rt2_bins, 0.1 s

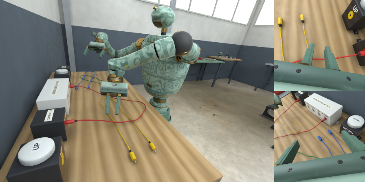R 531 -232 213, 58 58 -57, 71 -71 1, 110. L 633 308 84, 38 60 -70, 85 -53 1, 26. Base. Camera 821 693 369, -56 -72 -40, -81 58 10

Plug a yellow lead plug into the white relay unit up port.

0 128 128 128 128 128 128 0 126 146 124 126 129 141 194 128 128 128
